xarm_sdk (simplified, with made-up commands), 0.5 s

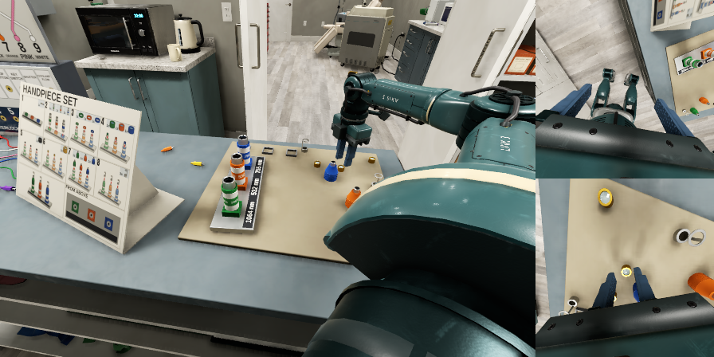R 342 -663 51, 1 0 -100, -90 44 -1, 32. L 353 7 401, 0 0 -100, 0 -100 0, 110. Base. Head -47 38. Camera 88 -63 454, 54 -58 -62, -73 -68 0
right.set_servo_cartesian([341.5, -662.8, 51.2, -179.6, -0.1, -116.0])
right.set_gripper_position(246)
left.set_servo_cartesian([352.5, 7.2, 401.2, 179.9, 0.0, 0.0])
left.set_gripper_position(850)
base.move(0.0, 0.0, 0.0)
head.move(-47.0, 38.1)

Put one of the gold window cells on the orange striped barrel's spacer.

right.set_servo_cartesian([342.5, -662.3, 50.9, -179.7, 0.0, -116.0])
left.set_servo_cartesian([352.5, 7.1, 401.2, 180.0, 0.0, 0.0])
base.move(0.1, 0.0, 0.0)
